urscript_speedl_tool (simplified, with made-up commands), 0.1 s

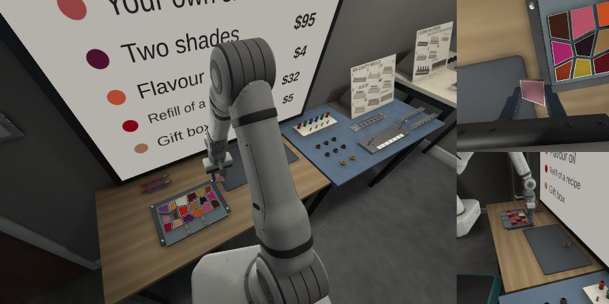R -42 711 494, 1 100 0, -93 1 -36, 35. Base. Camera 774, 0 74 67, 100 0 0

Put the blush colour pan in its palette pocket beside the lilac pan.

speedl(in_tool([0.080, 0.270, -0.002, -0.01, -0.01, -0.11]), a=5)
rq_move(253)
set_base([0.000, 0.000, 0.00])
